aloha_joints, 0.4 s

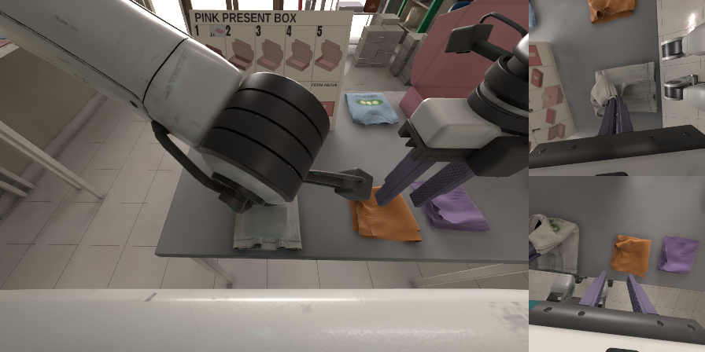R joints 115 62 -89 135 -65 98 -103, 292 -224 943, 0 0 -100, -3 -100 0, 48. L joints 121 8 -100 128 -89 77 27, 324 -4 895, 38 -1 -93, -92 3 -38, 4. Torso joints 260. Base. Head 0 55. Camera 142 0 1219, 57 0 -82, 0 -100 0
[2.106, 0.141, -1.748, 2.234, -1.557, 1.350, 0.479, 0.03, 2.010, 1.080, -1.558, 2.362, -1.141, 1.704, -1.802, 0.38, 0.260, 0.000, 0.000, 0.000, -0.001, 0.960]

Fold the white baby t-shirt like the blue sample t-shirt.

[2.092, 0.049, -1.792, 2.312, -1.665, 1.347, 0.665, 0.05, 2.010, 1.080, -1.558, 2.362, -1.141, 1.704, -1.802, 0.38, 0.261, 0.000, 0.000, 0.000, 0.000, 0.960]
